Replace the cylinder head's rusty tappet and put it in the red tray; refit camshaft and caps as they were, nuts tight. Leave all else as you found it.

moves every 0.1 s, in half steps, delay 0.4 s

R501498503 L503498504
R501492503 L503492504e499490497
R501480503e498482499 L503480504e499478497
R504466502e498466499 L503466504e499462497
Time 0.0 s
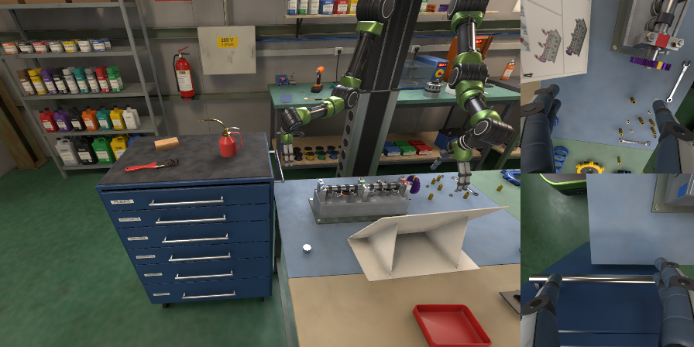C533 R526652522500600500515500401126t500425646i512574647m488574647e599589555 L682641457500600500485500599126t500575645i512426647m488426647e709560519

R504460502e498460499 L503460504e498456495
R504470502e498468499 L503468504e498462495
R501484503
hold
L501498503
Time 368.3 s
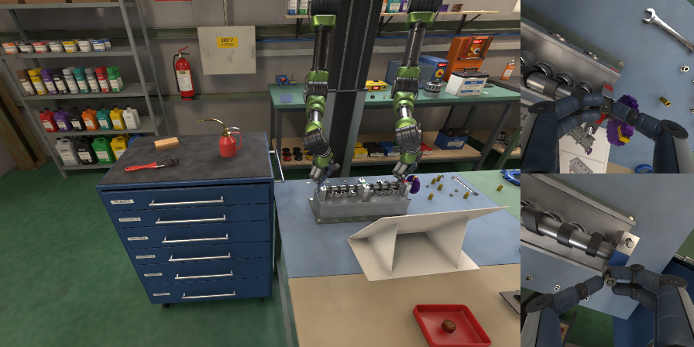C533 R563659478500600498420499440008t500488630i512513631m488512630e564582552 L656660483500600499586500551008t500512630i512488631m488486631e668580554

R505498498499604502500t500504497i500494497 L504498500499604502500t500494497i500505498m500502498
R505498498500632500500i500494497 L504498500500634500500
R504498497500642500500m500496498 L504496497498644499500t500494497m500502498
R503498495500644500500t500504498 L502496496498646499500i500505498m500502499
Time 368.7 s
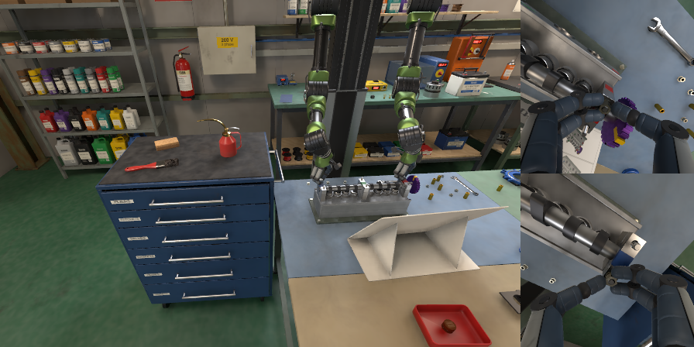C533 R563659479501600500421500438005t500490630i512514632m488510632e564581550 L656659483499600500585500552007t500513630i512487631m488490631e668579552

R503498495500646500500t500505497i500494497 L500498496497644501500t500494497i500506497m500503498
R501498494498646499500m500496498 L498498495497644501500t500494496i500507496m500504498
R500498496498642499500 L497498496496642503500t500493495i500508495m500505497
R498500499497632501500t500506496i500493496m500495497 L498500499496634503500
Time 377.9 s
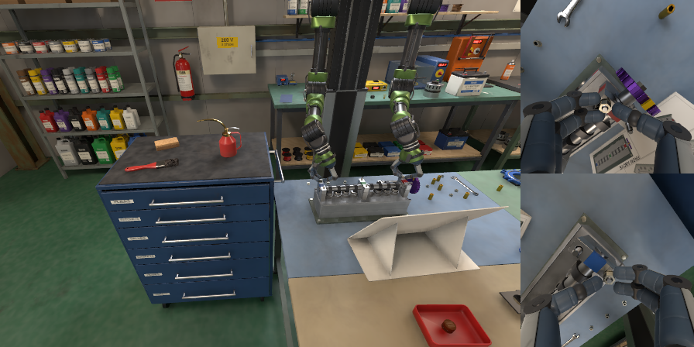C533 R563659478499600500421499562012t500486629i512516630m488515631e567586571 L655659482499600501570501428011t500514629i512483631m488490630e674585573

R499502506504378500500t500505500i500494499 L500502504503378499500t500496501i500505500m500505501
R500502504504426500500t500505499i500500499m500494499 L500502504503426499500t500495500i500505500m500505500
R500502504504472502500t500506500m500500499 L501500503502472501500t500497500i500505500m500505500
R503500504502500501500t500505500i500502500 L502500501501498503500t500500499i500505500m500506500
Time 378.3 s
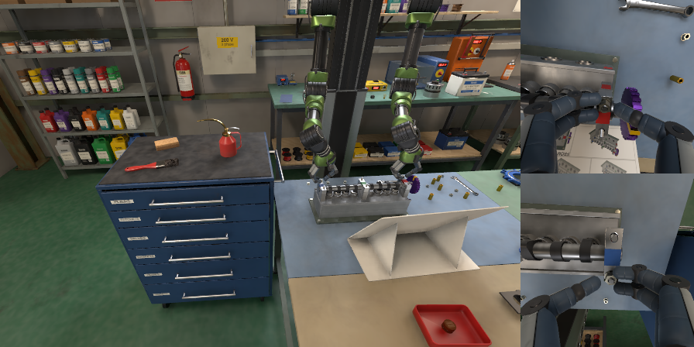C533 R563659478499600498404499470012t500484630i512515631m488513631e564584558 L656659482499600499598501518014t500515629i512485631m488483630e669582560

R503498504501528503500t500502500 L502498501501528503500i500500499m500505500
R504498502499570502500t500501498i500497499m500495498 L504498502501572503500t500495497i500503498m500502498
R503498499499610502500t500504496i500494498m500492497 L504498500499614502500t500491495i500506496m500503496
R503498499500634500500t500507494i500492497m500490496 L503498499499636502500t500490494i500509495m500504496
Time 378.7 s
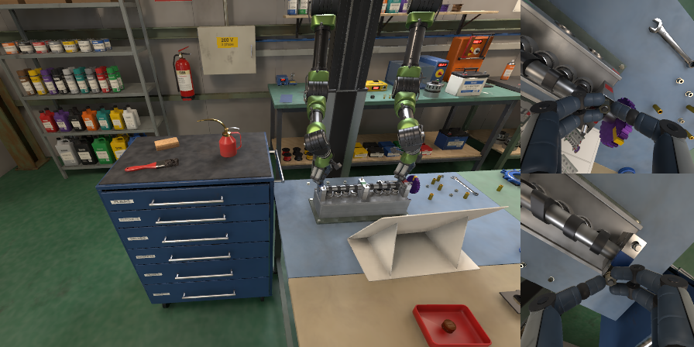C533 R563659479501600500425500434004t500490629i512514630m488510631e564581550 L656660483500600500582500558007t500512631i512489631m488489631e668579552

R503496499500642500500 L503498499498644499500t500491495i500510495
R504496497498644499500t500508495 L500496496498646499500t500492495i500509495m500504498
R502496496498644499500 L500496496497646501500
R499498497498644499500 L499498497497646501500
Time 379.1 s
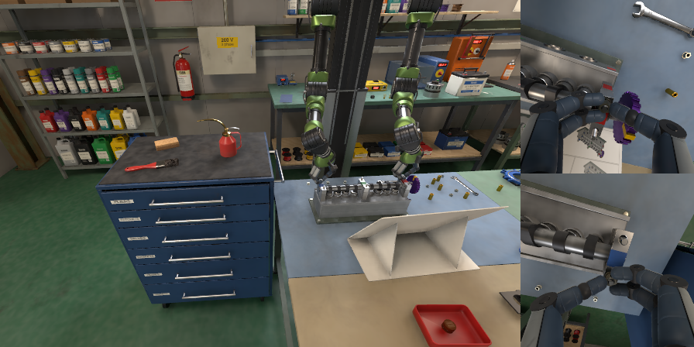C533 R563660478499600500404499471002t500491629i512513630m488509630e564583554 L656660482499600501598501517003t500510629i512488631m488492629e668581556

R499498497498640499500 L499498497496640503500
R497498501497628501500 L499498497495630502500
R496500503496616500500 L499496497495618502500
R498498504496582500500 L502496496495580502500t500495497i500507497m500502499
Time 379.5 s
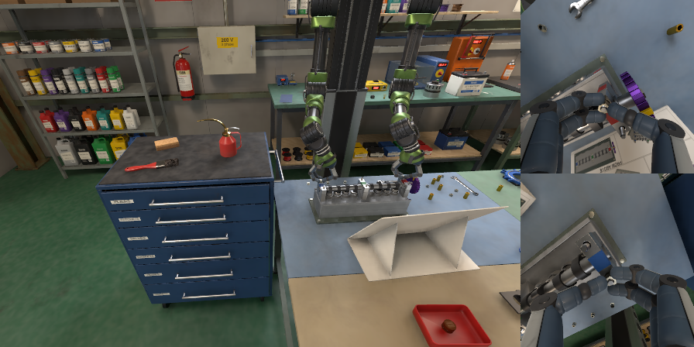C533 R563660477499600501415499553001t500492628i512513630m488507630e566585567 L656660482499600502577502436002t500509628i512488631m488492629e673585569

R500498504496546500500 L504496497496536503500t500502499i500501498m500497500
L504496500499478502500t500508501i500497499m500493501
L504496502499434502500t500509502i500496499m500493501
L504494505500400500500i500496499m500493501
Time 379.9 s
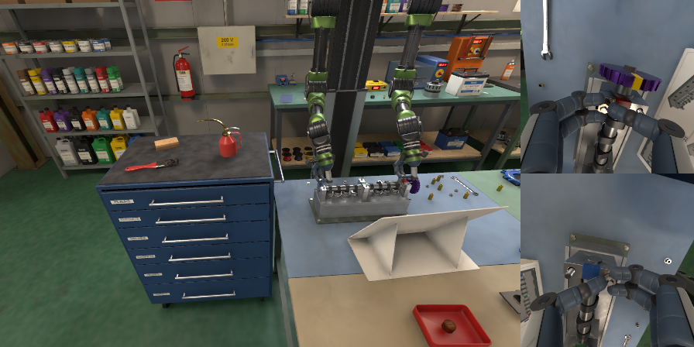C533 R563660477500600501474499597001t500491629i512512630m488507630e568586577 L655660481500600502512502401002t500508628i512488631m488492629e677586579

L503494506500376500500i500497499m500495501
L502496505500362500500m500498501
L502496505500354500500i500500501m500501500
L502496505501354498500i500501500
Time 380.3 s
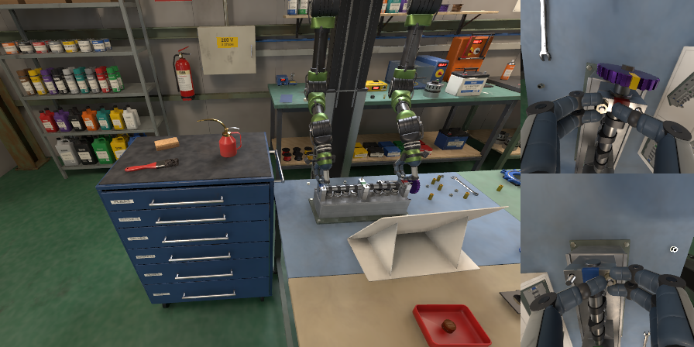C533 R563660477501600500486501599001t500491629i512512630m488507630e569586579 L655660481500600501517501402011t500514628i512486631m488487630e677586579

L502498505501352498500
L501500507504352497500t500495500i500505500m500505500
L502502505503352499500i500505500m500505500
L502502505503368499500t500495500i500505500m500505500
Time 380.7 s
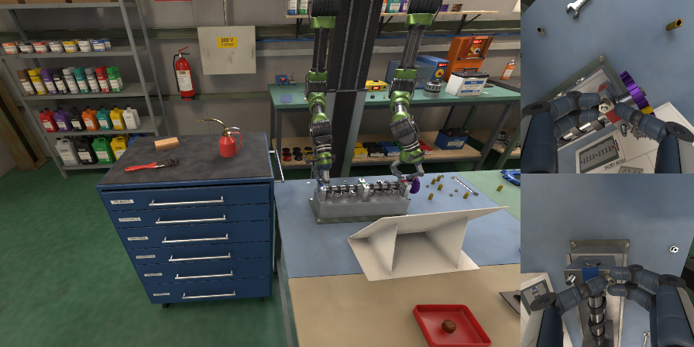C533 R563660477500600499486501599001t500491629i512512630m488507630e569586579 L656659482498600500587502451017t500517629i512483631m488483631e673585571

L502502505503414499500t500495500i500505500m500505500
L501500503503462499500t500495500i500500499m500505500
L502498501502494501500t500500499m500505500
L502498501502520501500t500497498i500502499m500502499
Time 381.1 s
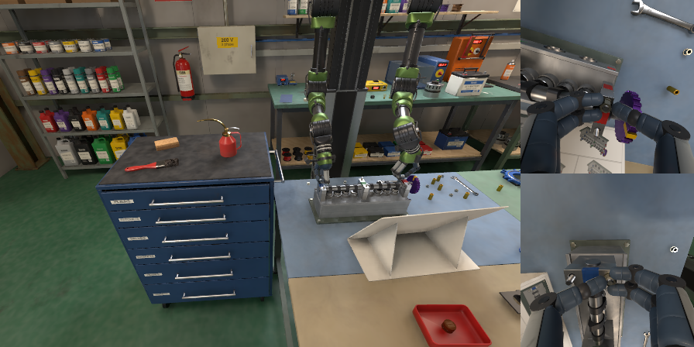C533 R563660477500600499486501599001t500491629i512512630m488507630e569586579 L656660482499600499594501535009t500513630i512487631m488487631e668581557

L504498502501562503500t500494496i500505498m500503497
L504498500499604502500t500492495i500507497m500504496
L504498500499632502500i500507497
L504496497498642499500t500493496i500508497m500504498
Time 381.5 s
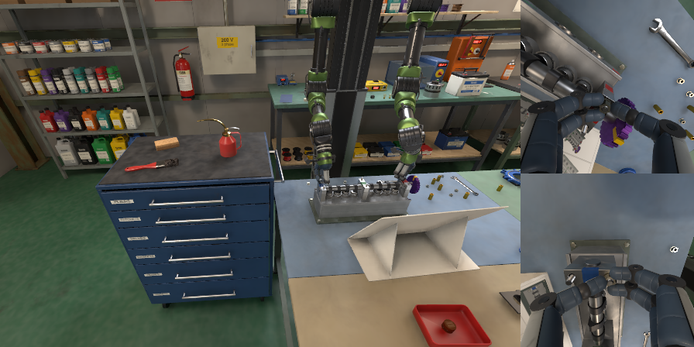C533 R563660477500600499486501599001t500491629i512512630m488507630e569586579 L656660483500600500582500557007t500512631i512487631m488490631e668579552

L502496496498646499500t500493496i500509496m500505497
L500496496498646499500t500492495i500510495m500506497
L500498496497646501500
L499498497496642503500i500511494m500507496
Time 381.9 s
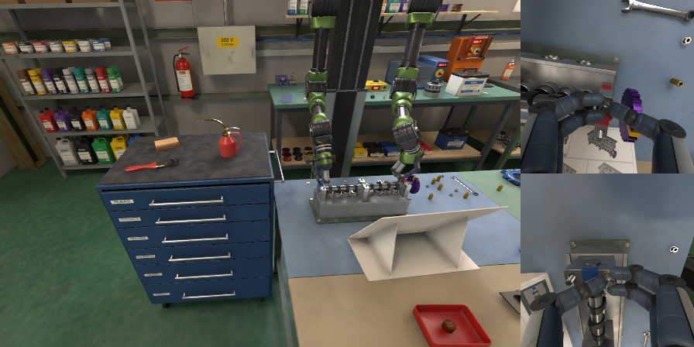C533 R563660477500600499486501599001t500491629i512512630m488507630e569586579 L656660482498600501600502500004t500510629i512487631m488491630e669582559

L498500499496634503500
L499500502495622502500
L499500502495590502500
L502500501495550502500
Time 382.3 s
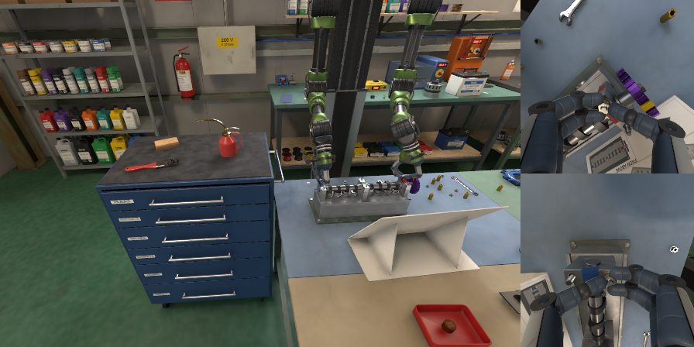C533 R563660477500600499486501599001t500491629i512512630m488507630e569586579 L656660482499600502565502424003t500509628i512487632m488491630e674585572

hold
hold
hold
R502498501502496501500 L503498499499496502500t500494497i500510495m500506497
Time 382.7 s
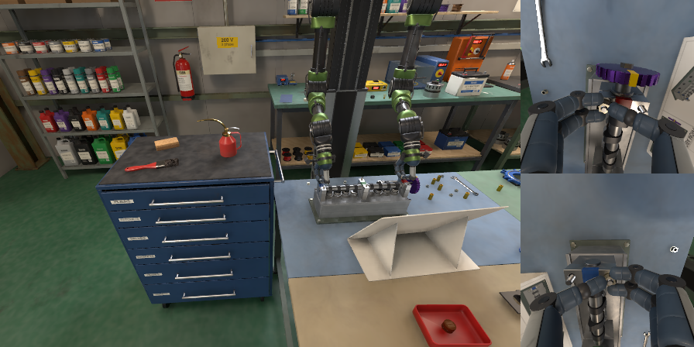C533 R563660477500600499486501599001t500491629i512512630m488507630e569586579 L655660482500600501504501400003t500509628i512487631m488491630e677586580

R502496501502486501500t500506496i500496498m500496498 L504498497499486502500t500497499i500505498m500503499
R504496502502454501500t500500498i500500499m500502499 L505496498502458501500t500501500i500499500m500499500
R503494504499422502500t500494500i500503500m500508500 L504496500502428501500t500502500i500498500m500498500
R503494506499392502500t500492501i500504501m500509501 L505496503502402501500t500503499i500497499m500497499
R503494506498374499500t500493501i500504501m500509501 L504496505500386500500t500504499i500496499m500496499
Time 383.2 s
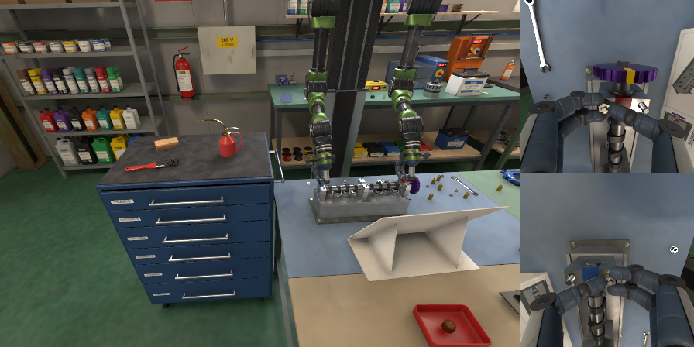C533 R563660477500600500486500599001t500491629i512512630m488507630e569586579 L655660482500600500499500400003t500509629i512487631m488491630e678586581

R503496506498366499500m500505501 L503496504500378500500t500505500m500495499
R503496504499362497500t500499500i500501500m500502500 L501498503498376499500t500504501i500499500
R501498503501362498500 L500498504501374498500t500503501i500501500
R500498504503362499500 L500498504501374498500
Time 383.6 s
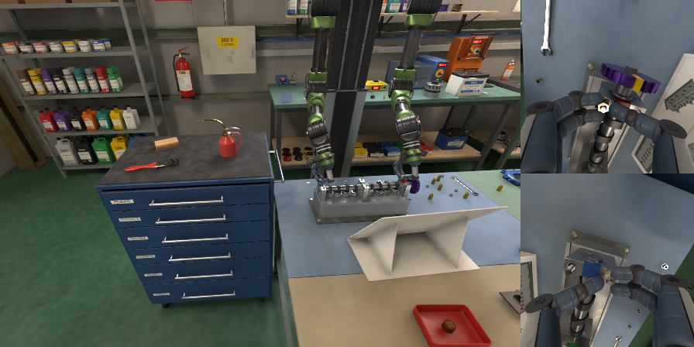C533 R563659477499600501450499587009t500486629i512514630m488512630e568586576 L655659481500600501533501406007t500511629i512485632m488489631e677586578

R499500506502362501500 L500498504503376499500
R501500507502362501500 L502500505503376499500
R500500504503390499500 L501500507503376499500
R501500503503434499500t500501500i500499500m500499500 L501502507503376499500i500501500
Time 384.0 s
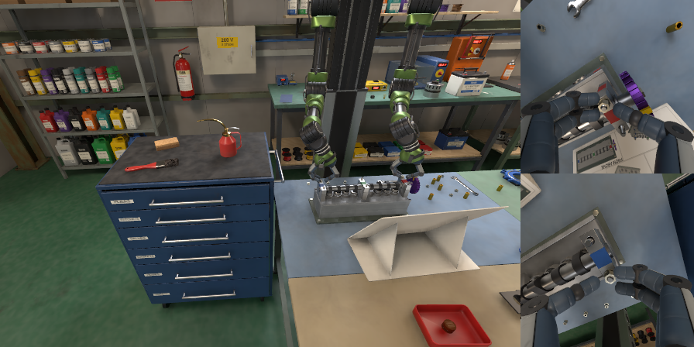C533 R563659478499600499403500524017t500482629i512516631m488517631e566585565 L656659482499600500588501452016t500516629i512483631m488484630e672585569

Rt500502499i500499499 L501502507503402499500t500499499i500502499m500501500
Rt500505497i500496498m500496498 L500502504502442501500t500495498i500504498m500503499
Rt500501500i500499500m500499500 Lt500498499i500502499m500501500
Rt500503499i500497499m500497499 Lt500495497i500504498m500504498
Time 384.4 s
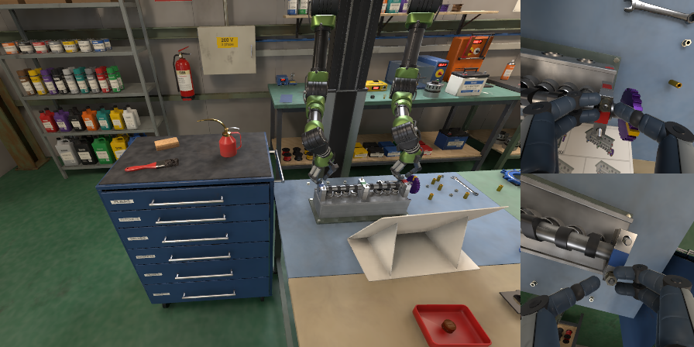C533 R563659478500600498415499448017t500483629i512516631m488516630e564582553 L656659482500600499597501524016t500517629i512484631m488484630e668581557

R501500503502502501500t500505498i500496499m500496499 L499498502502502501500t500497502i500504501m500504501
R501502503502506501500t500509495i500493497m500493497 L500500500502504501500
R501502503500508500500 L502500501500508500500t500503502i500498501m500503501
R500500504500508500500t500506497i500492497m500494498 L502502501500508500500m500505500
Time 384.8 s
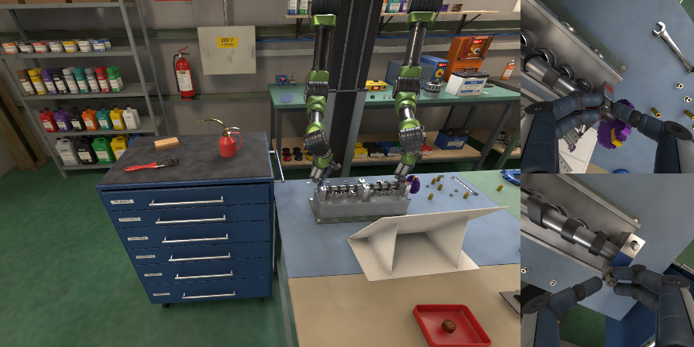C533 R563660478501600499421500438011t500486628i512514630m488514630e564581550 L656660483500600500578500563011t500514628i512486630m488485630e668579551

R502500505500522500500i500492497 L502502501500522500500t500500501i500501499m500500499
R503500504500542500500 L502502501500542500500t500495498i500505498m500503498
R503500504500560500500i500492496m500494497 L504502502499560502500t500491496i500508497m500505497
R503500504500568500500t500506498m500493497 L502502501499568502500t500489494i500510496m500507496
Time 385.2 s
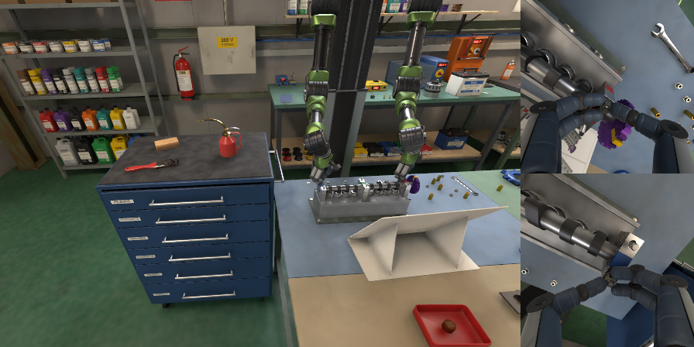C533 R563660478500600500420500440004t500491626i512513630m488511629e564581550 L656660483500600501579500562007t500512629i512488631m488489631e668579550

R503500504500570500500 L502500501499570502500t500491495m500506497
R503500504500570500500t500506497 L502500501498570499500
R503500504500570500500 L502500501498570499500m500504498
R503500504500572500500 L502500501498570499500i500510495m500503498
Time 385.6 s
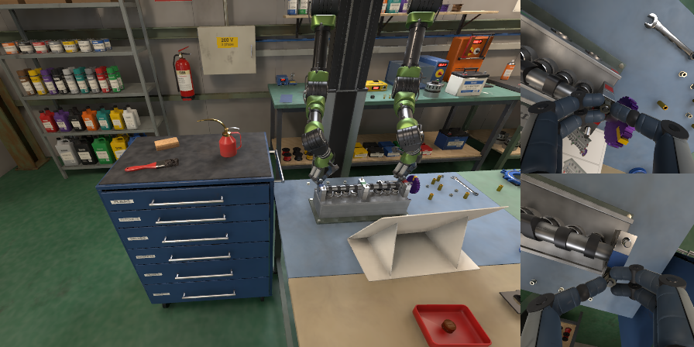C533 R563660478500600500410500457004t500491626i512512630m488511629e564582553 L656660483500600501589500545005t500511628i512488630m488491629e668580553

R503500504499572497500 L500500500498570499500
R501500503498572495500 L500500500497570496500
R500500504496570491500 L500500500495570493500
R498500504494570490500 L500500500494570490500
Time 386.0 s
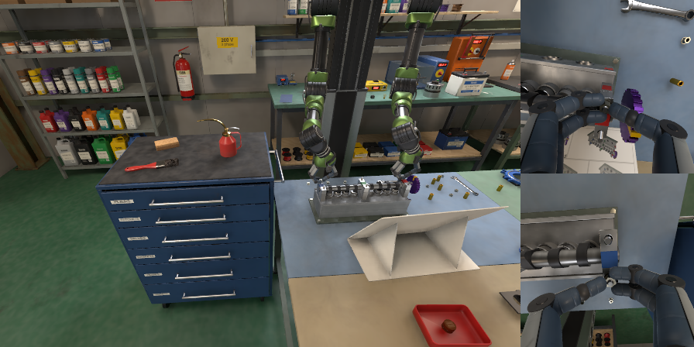C533 R563660478499600500400499496004t500491627i512511630m488512630e564584559 L656660482499600501600501505003t500510628i512488630m488493629e669582559

R500500504494572490500t500504499i500496498m500495498 L500500500491570491500
R500500504495572493500t500502500i500498499m500497499 L500500500493570492500m500503499
R500500504496554495500t500501501i500500499m500498500 L500500500494552494500t500496498i500506498m500501500
R502502505496528498500t500496502i500505500m500501500 Lt500500499i500501500m500499500
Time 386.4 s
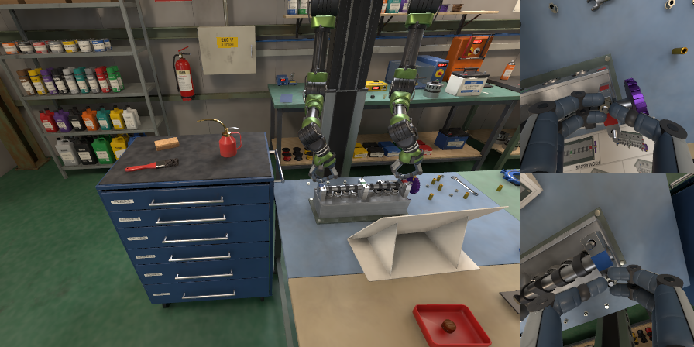C533 R563660477502600499407502537000t500492626i512509629m488510629e566585566 L656660482501600500593499464003t500510628i512488630m488493629e671584566

R502500505t500492503i500509501m500504501 L502500501498506499500t500502500i500499500m500498500
R503500506500500500500t500491503i500510502m500505501 L502498501t500503500i500498500m500496500
R503494506501500503500t500493502i500510502m500506501 L502494501501498503500t500504500i500496500m500495500
R501486503503500506500i500507502m500504501 L501488503503500506500i500496500m500495500
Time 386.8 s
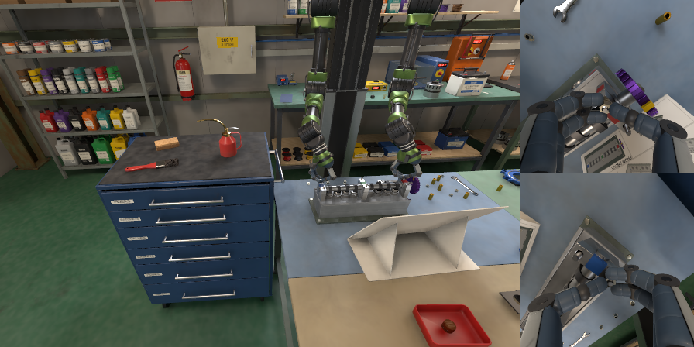C533 R563659477506600495429507570001t500491626i512507629m488511630e567586574 L656660482505600496572494431004t500511628i512487631m488494629e674585573

R501480503507500508500t500499500m500502500 L501482503507500508500i500498500m500496500
R500478500509500509500i500500501 L501478503509500509500
R502482501508500506500i500499500 L502482501t500501500m500497501
R500490500 L502490501504500505500t500502501m500497501
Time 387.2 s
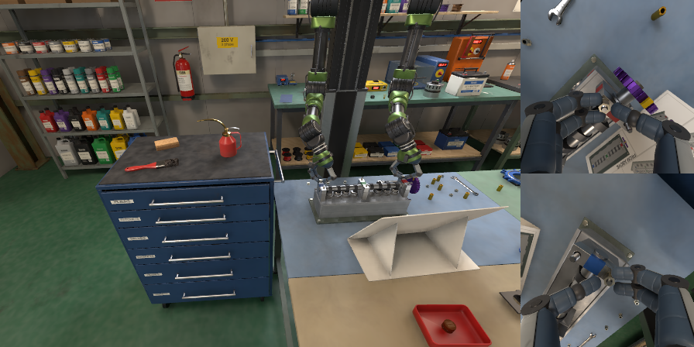C533 R563659477505600495431508572015t500483630i512515630m488516630e568586575 L656660481505600495570493429009t500514628i512485631m488490629e674585574

Ri500499499 Lm500497501
Lm500498501
hold
hold
